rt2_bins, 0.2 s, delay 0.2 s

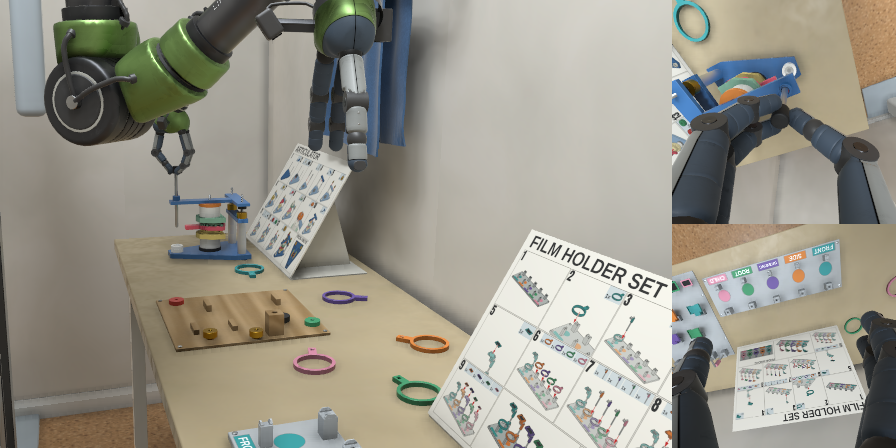R 301 -469 402, 0 1 -100, 14 99 1, 126, tips 0 -75 146, 12 74 147, -12 74 147. L 288 640 220, 5 -4 -100, -87 49 -6, 3, tips 0 11 144, 12 -11 146, -12 -8 146. Base. Camera 47 -1145 481, 34 91 -22, 94 -34 3

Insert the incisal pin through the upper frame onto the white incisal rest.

0 128 128 128 128 128 128 0 128 128 128 128 128 128 128 128 128 128 128 117 128 128 128 255 128 128 128 128 128 128 128 128 128 128 128 128
